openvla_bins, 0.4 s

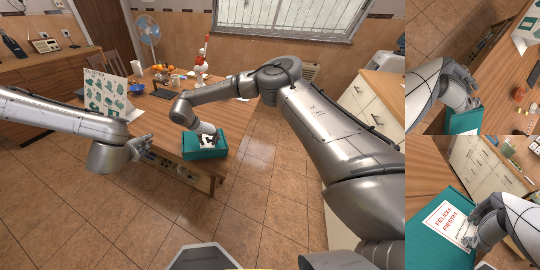R 26 35 681, 2 70 71, 99 -11 8, 34, tips 14 26 134, 25 76 136, 7 76 135, -11 43 72. L -227 15 573, 41 -47 78, 50 -60 -62, 16, tips 16 -35 134, 25 -67 135, 7 -67 135, -11 -44 71. Base. Head -5 44. Camera 593, 0 -71 -70

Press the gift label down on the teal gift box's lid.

173 105 99 120 83 102 87 128 128 128 128 128 128 128 128 128 128 128 128 128 128 128 128 128 128 38 128 128 128 128 128 128 128 128 128 128 128 128 128 128 128 128 128
